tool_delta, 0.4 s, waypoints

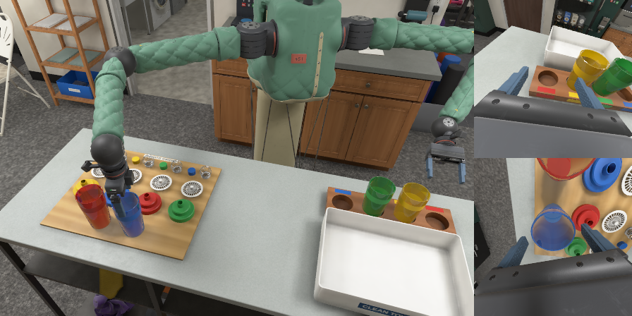R -347 815 695, 0 100 1, -10 -1 100, 105. L 737 833 819, -24 34 -91, -97 0 25, 92. Base. Camera 987, 1 67 74, 100 -1 0

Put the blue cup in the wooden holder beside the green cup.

R500500539 L500500500500500500500 B500500500
